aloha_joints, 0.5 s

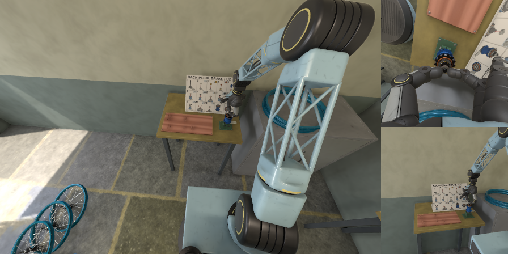R joints 9 36 10 105 -8 40 -9, 713 -14 144, 1 0 -100, 97 26 1, 10, tips 0 -16 158, 30 113 167, 0 17 159, -30 108 169. Torso joints 553. Camera 14 210 867, 61 5 -79, 8 -100 0
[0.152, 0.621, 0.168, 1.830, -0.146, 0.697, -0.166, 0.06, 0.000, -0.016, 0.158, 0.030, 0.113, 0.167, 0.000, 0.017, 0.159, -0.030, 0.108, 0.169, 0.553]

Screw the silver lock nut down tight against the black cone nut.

[-0.054, 0.619, -0.100, 1.829, 0.092, 0.692, 0.667, 0.00, 0.000, -0.009, 0.154, 0.030, 0.106, 0.170, 0.000, 0.006, 0.154, -0.030, 0.100, 0.174, 0.553]
